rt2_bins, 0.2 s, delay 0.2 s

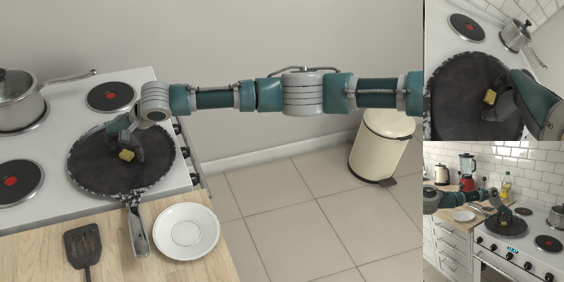R 772 3 942, 0 0 -100, 100 3 0, 49, tips 15 3 125, 15 90 126, 6 43 74, -10 40 66, -21 39 59. Camera 238 534 1688, 34 -63 -70, -88 -47 0

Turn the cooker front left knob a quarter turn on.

0 119 123 146 148 120 119 121 128 128 128 128 128 128 128 128 128 128 128 128 128 128 128
